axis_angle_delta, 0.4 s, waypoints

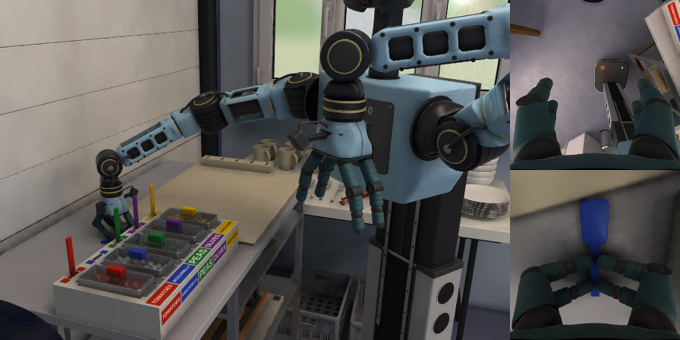R 495 -529 -3, -1 0 -100, -46 89 0, 4, tips 19 -10 109, 19 10 109, -19 10 109, -19 -10 109. L 347 221 338, 0 0 -100, 0 -100 0, 112, tips 19 66 131, 19 -66 131, -19 -66 131, -19 66 131. Base. Camera 805 739 619, -49 -81 -32, -86 51 1

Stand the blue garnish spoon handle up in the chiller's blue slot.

right position: -0.1 -0.2 0.6; rotation: -0.24 -0.50 -0.83 0.4; gripper: 0.0; thumb: 0.0 0.4 -0.2; index: 0.0 -0.7 -0.4; middle: 0.0 -0.6 -0.4; ring: 0.0 0.6 -0.3
left position: 0.0 -0.1 0.0; rotation: -0.46 -0.89 -0.04 0.1
base: -0.1 0.0 0.0
